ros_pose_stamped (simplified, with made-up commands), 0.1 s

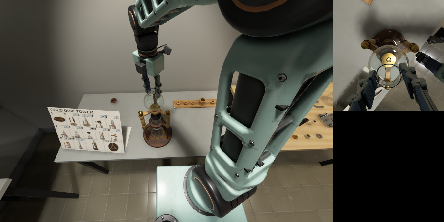R 401 180 1151, 0 0 -100, -65 -76 -1, 46. Base. Camera -10 132 1575, 58 -2 -82, -4 -100 0
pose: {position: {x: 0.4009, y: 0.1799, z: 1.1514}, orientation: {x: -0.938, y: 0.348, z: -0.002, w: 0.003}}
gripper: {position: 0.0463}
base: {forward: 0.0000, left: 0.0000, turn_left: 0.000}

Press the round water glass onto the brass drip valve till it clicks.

pose: {position: {x: 0.3989, y: 0.1779, z: 1.1500}, orientation: {x: -0.939, y: 0.344, z: 0.001, w: -0.003}}
gripper: {position: 0.0595}
base: {forward: 0.0000, left: 0.0002, turn_left: 0.000}
